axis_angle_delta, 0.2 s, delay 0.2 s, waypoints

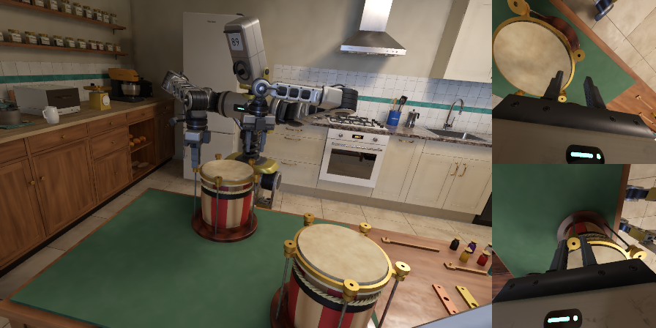R 512 3 244, 0 0 -100, -95 -32 0, 23. L 384 163 296, 0 0 -100, -59 81 0, 40. Base. Camera 1212 463 572, -87 -34 -36, -40 91 8

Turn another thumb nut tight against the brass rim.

right position: 0.0 0.0 0.0; rotation: 0.58 0.81 0.12 0.2; gripper: 0.0
left position: 1.4 0.8 0.4; rotation: 0.00 0.00 1.00 12.9
base: 0.0 0.0 0.0
